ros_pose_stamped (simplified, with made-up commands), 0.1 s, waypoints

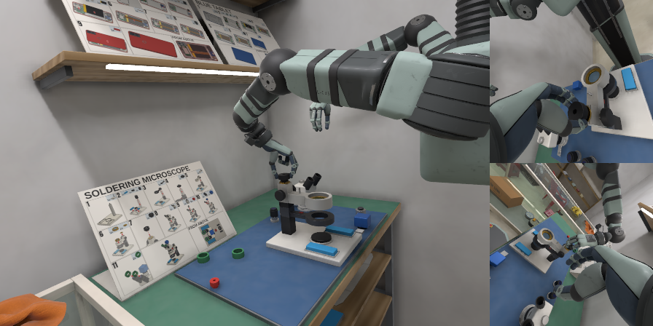R 472 -238 344, -1 0 -100, 9 100 0, 42, tips 13 12 104, 20 67 105, 6 67 105, -8 34 55. L 506 -20 222, 0 0 -100, 77 64 0, 30, tips 13 -18 104, 20 -60 105, 5 -60 105, -8 -36 47. Base. Camera 41 677 420, 65 -74 -18, -76 -65 -11
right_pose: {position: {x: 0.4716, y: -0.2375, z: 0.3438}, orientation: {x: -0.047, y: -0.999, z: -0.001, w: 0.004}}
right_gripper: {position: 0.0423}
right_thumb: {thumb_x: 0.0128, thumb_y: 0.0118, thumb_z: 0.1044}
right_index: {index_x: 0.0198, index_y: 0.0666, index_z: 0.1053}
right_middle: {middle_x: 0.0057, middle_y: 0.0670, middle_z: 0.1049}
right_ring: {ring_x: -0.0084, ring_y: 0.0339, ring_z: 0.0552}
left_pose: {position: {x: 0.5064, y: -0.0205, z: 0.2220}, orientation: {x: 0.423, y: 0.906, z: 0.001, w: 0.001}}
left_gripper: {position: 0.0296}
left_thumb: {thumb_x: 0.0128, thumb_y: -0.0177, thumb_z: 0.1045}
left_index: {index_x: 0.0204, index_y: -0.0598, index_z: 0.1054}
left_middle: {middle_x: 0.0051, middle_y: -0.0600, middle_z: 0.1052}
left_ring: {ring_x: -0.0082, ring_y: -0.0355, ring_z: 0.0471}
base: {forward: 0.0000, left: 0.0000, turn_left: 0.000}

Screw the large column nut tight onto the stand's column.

right_pose: {position: {x: 0.4716, y: -0.2371, z: 0.3438}, orientation: {x: -0.047, y: -0.999, z: -0.001, w: 0.004}}
right_gripper: {position: 0.0429}
right_thumb: {thumb_x: 0.0128, thumb_y: 0.0116, thumb_z: 0.1044}
right_index: {index_x: 0.0198, index_y: 0.0668, index_z: 0.1053}
right_middle: {middle_x: 0.0050, middle_y: 0.0678, middle_z: 0.1048}
right_ring: {ring_x: -0.0084, ring_y: 0.0338, ring_z: 0.0549}
left_pose: {position: {x: 0.5057, y: -0.0198, z: 0.2223}, orientation: {x: 0.417, y: 0.909, z: 0.002, w: -0.002}}
left_gripper: {position: 0.0155}
left_thumb: {thumb_x: 0.0133, thumb_y: -0.0272, thumb_z: 0.1024}
left_index: {index_x: 0.0199, index_y: -0.0558, index_z: 0.1044}
left_middle: {middle_x: 0.0051, middle_y: -0.0560, middle_z: 0.1037}
left_ring: {ring_x: -0.0082, ring_y: -0.0365, ring_z: 0.0471}
base: {forward: -0.0003, left: 0.0002, turn_left: 0.000}
